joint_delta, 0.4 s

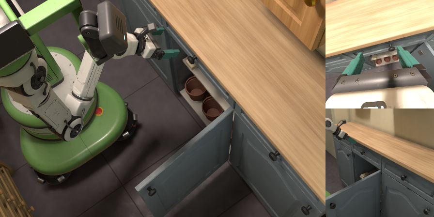R joints -122 -5 13 136 -18 -83 -161, 320 444 481, 7 77 -63, 100 -9 0, 94. Torso joints 399. Camera 1064 76 1793, -38 15 -91, 56 82 -10

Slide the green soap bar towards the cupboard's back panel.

R499498501500500501501500 T457
